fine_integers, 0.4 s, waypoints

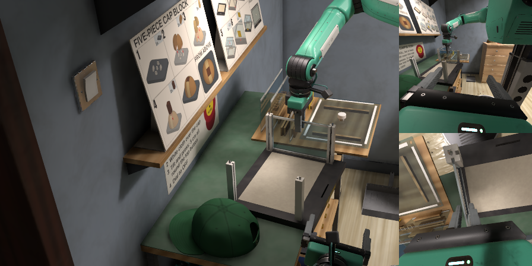R 475 -213 938, 1 -1 -100, 17 99 -1, 19. L 300 330 1013, 0 -100 -5, -99 1 -15, 110. Base. Camera 250 1222 1810, 32 -79 -52, -94 -32 -9
47495,-21273,93784,2661,31237,-158,1860,30033,32988,101314,11675,-13638,12961,10998,0,0,0

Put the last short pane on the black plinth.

47523,-22039,98214,3395,31150,-171,1860,30028,32979,101346,11680,-13647,12959,10998,2,2,0
